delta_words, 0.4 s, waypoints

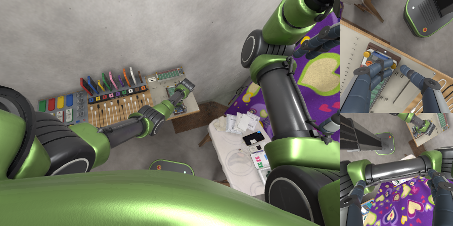R 243 192 138, 0 100 0, 17 0 99, 126, tips 0 -75 146, 12 74 147, -12 74 147. L 39 903 422, -1 100 -1, -78 -1 -63, 14, tips 0 16 146, 12 -15 147, -12 -15 147. Base. Head 10 66. Camera 1814, 0 91 41, 100 0 0

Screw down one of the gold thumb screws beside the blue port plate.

R right 0 tipaway 0 L right 5 up 1 near 1 ccw 57 open 1t500500500i500500500m500499501 B500500500 E500500
